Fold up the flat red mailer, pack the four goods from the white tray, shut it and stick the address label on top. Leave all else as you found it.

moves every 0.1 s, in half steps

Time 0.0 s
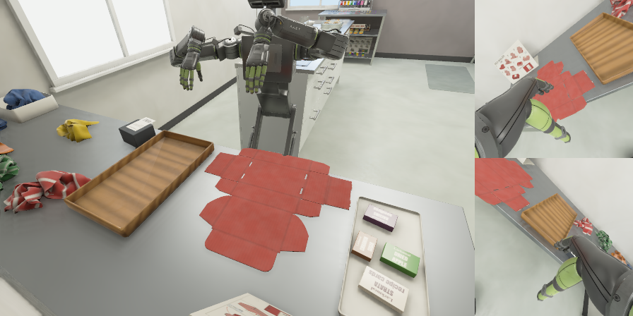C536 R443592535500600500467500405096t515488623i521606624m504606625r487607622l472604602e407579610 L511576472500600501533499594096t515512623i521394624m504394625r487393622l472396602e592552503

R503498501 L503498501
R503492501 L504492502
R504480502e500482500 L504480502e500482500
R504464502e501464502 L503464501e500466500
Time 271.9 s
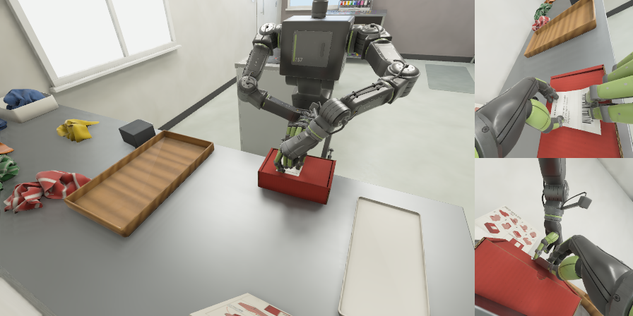C536 R547618423464550422481413453000t514542624i523553625m505552625r490543556l478542551e505592507 L538623402499600500599501511037t515480624i524429625m506428625r490460566l479461560e625566441

L504514502i500497500
Rt500511496i499495498m500493496
R498496501t500504499i500498500m500498499 L502518503m500497501
R498494501t500499500i500501500m500501500 L502520503t500499501i500498501
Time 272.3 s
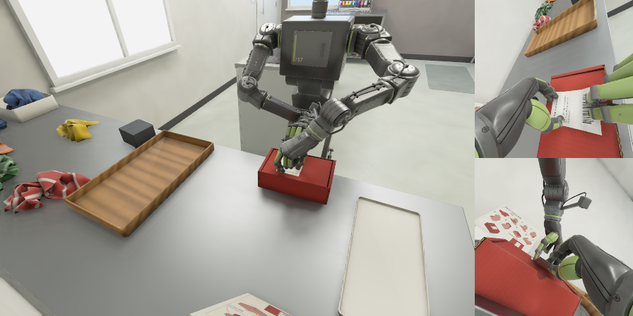C536 R547618422463550422481414453000t514542624i523553625m505552625r490543556l478542551e505592507 L538623402499600500599501511038t515480624i524427625m507428625r490460566l479461560e625566441

R498492501t500497500i500503500m500503500e501492494
R498492501t500500499i500501500m500501500 Lt500497500i500500501m500500501l500500499
R500492500t500499500i500502500m500502500 Lt500492499i500503500m500504500r500500498l500500498
R498494501t500494500i500506500m500506500r500500501l500500501 Lr500500497l501500497
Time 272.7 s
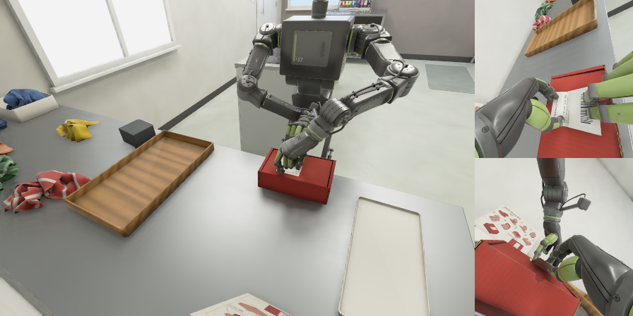C536 R547617422463550422481413453000t514540624i523555625m505554625r490543556l478542551e505591506 L537623402499600500599501511038t516480625i524428626m507428625r490460566l478461559e625566441

R499492503t500487500i500509500m500510500r500499504l500499504 Lt500494499m500502499
R499492503t500490499i500505500m501505500l500499503 Li500501500m500502500r500500497l501500497
R501492502t500487499i501507501m501508501r500498507l501498505 Lt500498500r500499498l500499498
R501492504t500491499l500500503 Lt500499500i500499500m500499501l500499499
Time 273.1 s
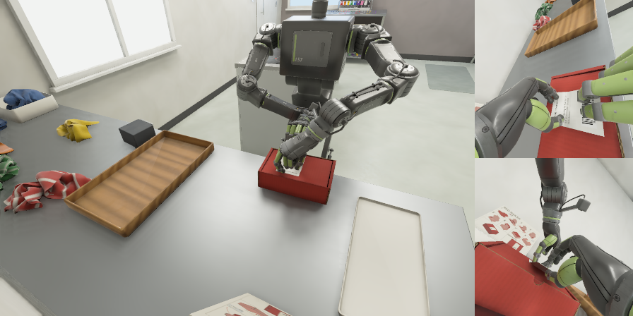C536 R547616422463550422481413454020t515527624i523563625m506562625r490541560l478540554e504590506 L537623401499600500599501511034t516478624i524429625m507430625r490460562l479461556e625566441

R502492506t500490498i500507500m500508500r500501504l500501503 Lm500498500r500499500
R503492508t499493499i500505500r500500502l500500502 Lr500500501l500500501
R510492518m500503500r500500502 Lt499500500r500500502l500500502
R514492532t498498500
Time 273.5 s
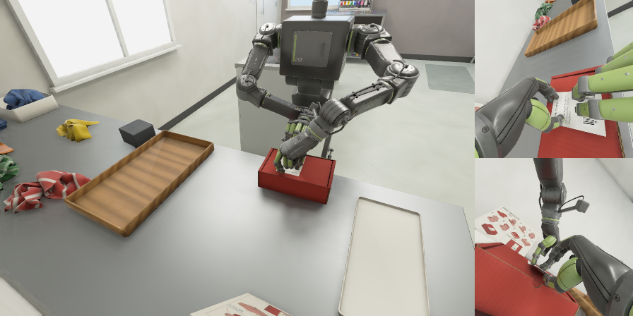C536 R547615422463550421481413454037t516518623i524570625m506570625r490541565l478540558e504590506 L537623402499600500599501511035t517479624i524429625m507429625r490460563l479460556e625566441

R519492543t499500500l501500501
R518492541t500504501l501500501e498524516 Lr500500501l500501501
R507496522t500506501
R499500506l500499501
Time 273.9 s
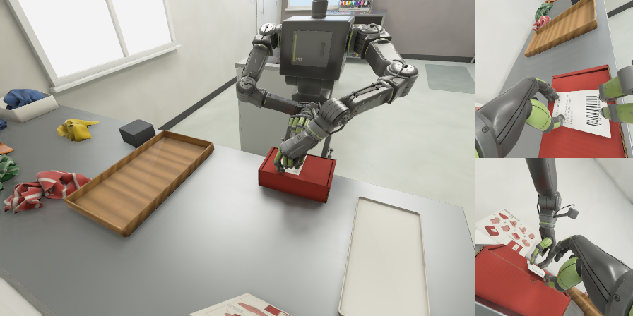C536 R550613430464550422481413453035t515520624i524570625m506570625r490541566l479540559e503594509 L537623402499600500599501512036t517479624i524429625m507428625r490460564l478461558e625567441

hold
hold
Lt498499500
hold
R502500499
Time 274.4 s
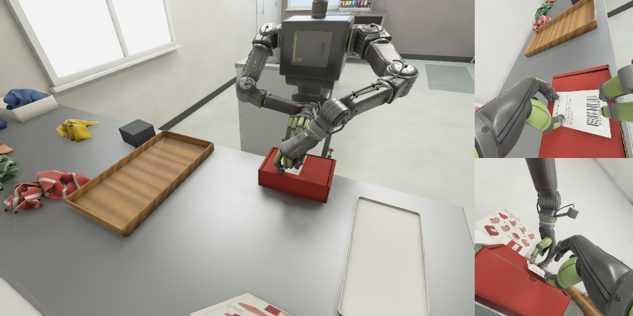C536 R550613430463550421481413454032t515523624i524570625m506570625r490541566l478539559e503594509 L537623402499600500599501511036t517479624i524429625m507428625r490460564l478461558e625567441

hold
Lt498498500r500500499l501500499
hold
hold
R481478525502500499500t500498500i500503500m500502500e471510525
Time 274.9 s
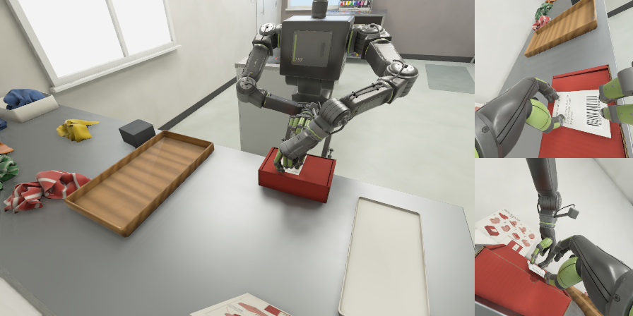C536 R550613430464550422481414453032t515523624i524570625m506570625r490541566l478539559e504594508 L537623402499600500599501511035t518479624i524429625m507428625r490460563l479461557e625567441

R460456549505498497500t500495500i500505500m500505500e441504538 L506516506
R445454547511494495500e424480537 L512494518501502497500
R439460534517490493500t500495500i500505500m500505500e417464537 L517474532
R435464525523486492500t500496500m500504500e414454544 L520474540t499502500i500499500m500499500r500500502l500500502
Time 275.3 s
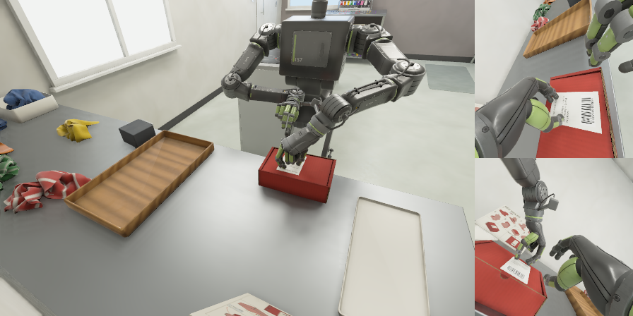C536 R538604439471560425481420443043t515518624i524576626m506576626r490541566l478539559e488591517 L539620406500600501599500511034t516477624i524428625m507428625r490460563l479461557e629565441

R431468523526484492500t500495500i500505500m500505500e412446552 L520494544
R429468519528484491500e417438559 L514516532
R426472516529484490500t500495500i500505500m500504500e423432564 L505528514r500500501
R424474513527484489500i500504500m500504500e431426569 L499520503
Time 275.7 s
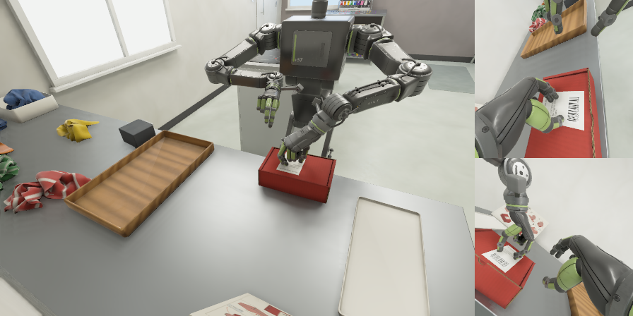C536 R523598443484576437485435426053t514513624i524581626m506581626r490541566l478539559e470577530 L542623411499600500599501511036t515479624i524428625m507428624r490460566l479461559e635566441

R430474511525484490500 L502506503m500499501
R460484508517490493500 L509488513t500500501
R488494503 L512470525
L517476532
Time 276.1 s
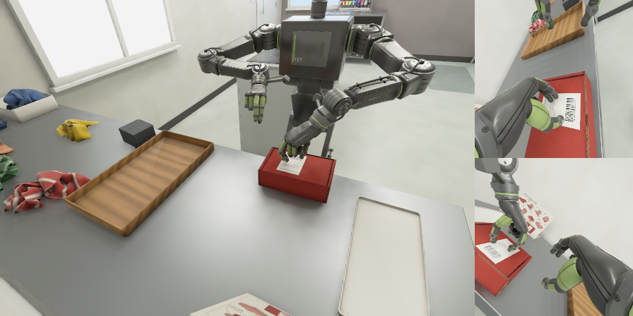C536 R515596445491582444487443419057t514511624i524583626m506583626r490541566l478539559e462568539 L543619414500600500599500511038t515479625i524427625m507427625r490460566l479461559e637564441

L518500534
L511522524
L504528509
L499518503
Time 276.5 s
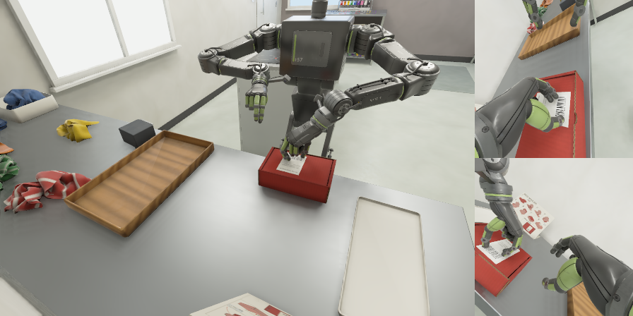C536 R516596445491582443487443419057t514511624i524583626m506583626r490541566l478539559e462568539 L545623418499600500599501511038t515480625i524427625m507428625r490460566l479461559e641565441

L502504503
L505474504e503482498
L508440504t500501499i500499500m500498500e509466496
L518426509498498501500m500499500
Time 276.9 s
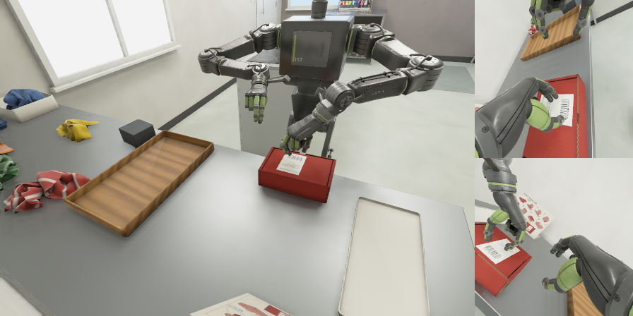C536 R516596444491582444487443419057t514511624i524583626m506583626r490541566l478539559e462568539 L546615418500600500599500511039t515480624i524426625m507426625r490460566l479461559e642562441

L533438521t500504500i500496500m500496500
L552454530500496500500
L565470536500494500500t500506500i500495500m500495500
L570478539500492500500t500504500
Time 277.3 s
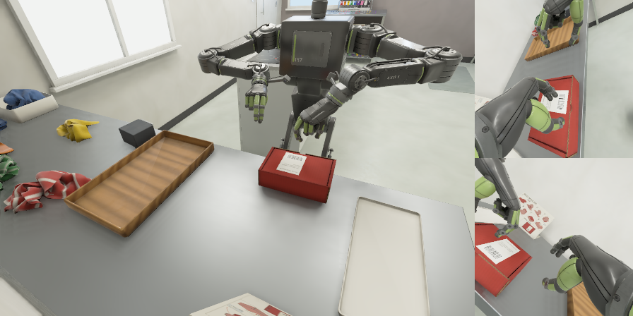C536 R516596445491582443487443419057t514511624i524583626m506583626r490541566l478539559e462568539 L558606425499600499599501514048t515484624i524422625m507422625r490460566l479461559e654557443

L574482542502492499500t500505500i500495500m500495500
L575484543502494499500t500504500i500496500
L575482543500494500500t500505500i500495500m500495500e572482536
L575482543500492500500t500504500i500496500m500496500e571482541
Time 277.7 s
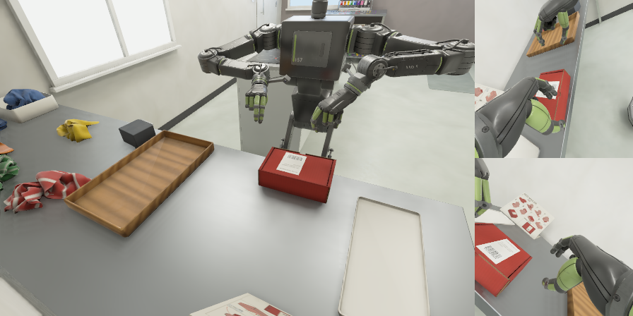C536 R516596445491582444487443419057t514511624i524583626m506583626r490541566l478539559e462568539 L574602434499600499598501520058t515490624i524417625m507417625r490460566l479461559e671554450

L570484539502492499500
L543490524
L514496510
hold
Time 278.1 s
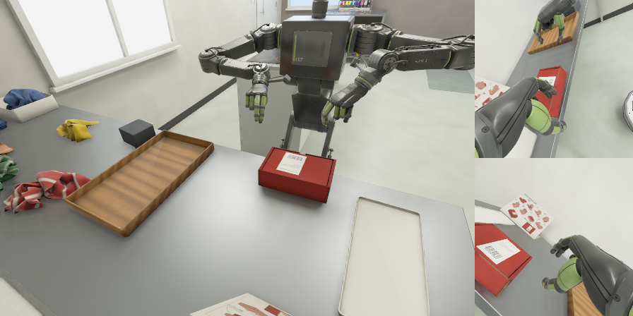C536 R516596445491582444487443419057t514511624i524583626m506583626r490541566l478539559e462568539 L582601438499600500597501523062t515491624i524415625m507415625r490460566l479461559e680553457

hold
hold
hold
R502496506
